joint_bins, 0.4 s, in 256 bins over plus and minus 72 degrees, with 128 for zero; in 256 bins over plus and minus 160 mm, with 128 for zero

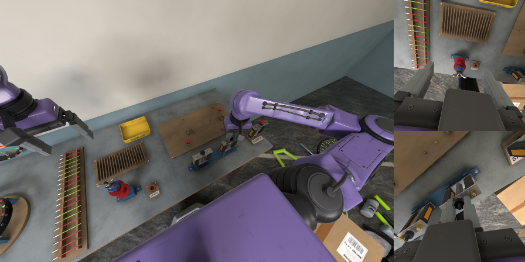R joints 105 95 75 141 -55 -111 106, 329 -318 125, 0 0 -100, -41 -91 0, 19. L joints 161 35 36 108 -12 -95 68, 443 201 312, 0 0 -100, 0 -100 0, 94. Torso joints 749. Base. Head -27 55. Camera 115 -33 626, 52 -26 -82, -45 -89 0

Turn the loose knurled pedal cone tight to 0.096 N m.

128 128 128 128 128 128 128 92 128 128 128 128 128 128 128 255 128 128 128 128 128 128
